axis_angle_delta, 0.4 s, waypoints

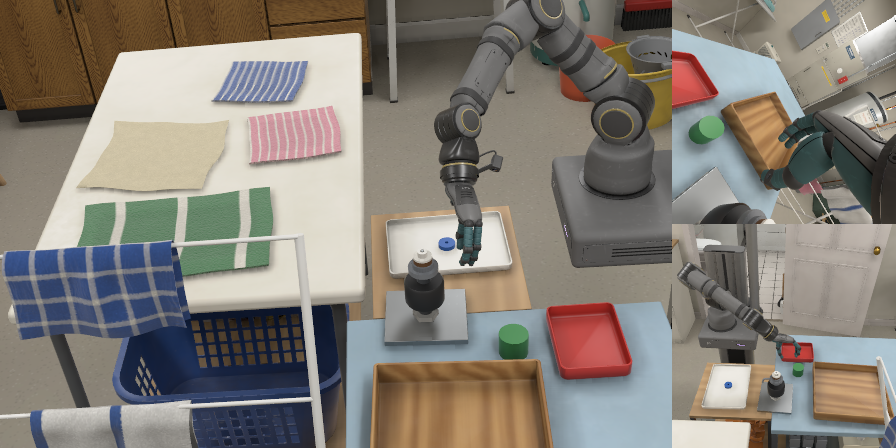R 391 354 193, 17 19 -97, -16 97 16, 44, tips 13 11 104, 18 67 105, 3 68 105. Base. Camera 467 1647 1221, 8 -80 -59, -99 -3 -10

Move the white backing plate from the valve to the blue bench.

position: 6.9 -4.4 0.1; rotation: -0.65 0.65 -0.39 15.6; gripper: 4.4; thumb: 0.0 -0.1 0.0; index: 0.0 0.0 0.0; middle: 0.0 0.1 0.0
base: 0.0 0.0 0.0
